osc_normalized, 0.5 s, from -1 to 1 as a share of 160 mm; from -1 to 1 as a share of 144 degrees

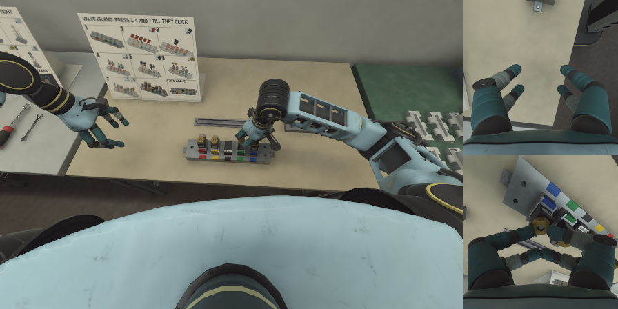R 373 -102 91, 14 7 -99, -45 90 0, 14, tips 19 -14 108, 19 15 108, -19 6 108, -19 -6 108. L 388 322 165, 0 -22 -98, -100 2 0, 58, tips 19 37 131, 19 -37 131, -19 -36 131, -19 37 131. Base. Camera 111 -4 574, 39 -4 -92, -9 -100 0

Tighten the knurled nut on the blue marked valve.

[-0.005, 0.009, 0.008, -0.002, -0.003, 0.042, 0.44, 0.000, -0.056, 0.013, 0.000, 0.084, 0.013, 0.000, 0.097, 0.009, 0.000, -0.099, 0.015, 0.000, 0.000, 0.000, 0.000, 0.000, 0.000, -0.04, 0.000, 0.000, 0.000, 0.000, 0.000, 0.000, 0.000, 0.000, 0.000, 0.000, 0.000, 0.000, 0.000, 0.000, 0.000]
